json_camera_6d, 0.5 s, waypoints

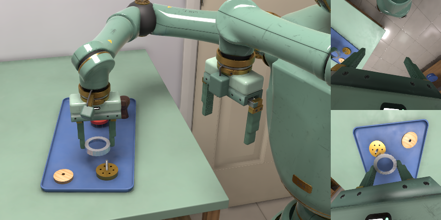R -159 74 1198, -3 85 53, -99 7 -16, 57. L 121 24 995, -3 85 53, 60 44 -67, 110. Base. Camera 775, 3 -85 -53
{"right": {"position": [-0.159, 0.074, 1.198], "rotation": [0.170, 0.529, -0.831, -0.985, 0.066, -0.159], "gripper": 0.057}, "left": {"position": [0.121, 0.024, 0.995], "rotation": [0.800, -0.297, 0.521, 0.599, 0.442, -0.667], "gripper": 0.110}, "base": [0.000, 0.000, 0.000]}

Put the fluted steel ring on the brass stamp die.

{"right": {"position": [-0.137, 0.097, 1.171], "rotation": [0.171, 0.528, -0.832, -0.985, 0.067, -0.160], "gripper": 0.047}, "left": {"position": [0.121, 0.025, 0.995], "rotation": [0.800, -0.297, 0.521, 0.599, 0.443, -0.667], "gripper": 0.110}, "base": [0.000, 0.000, 0.000]}
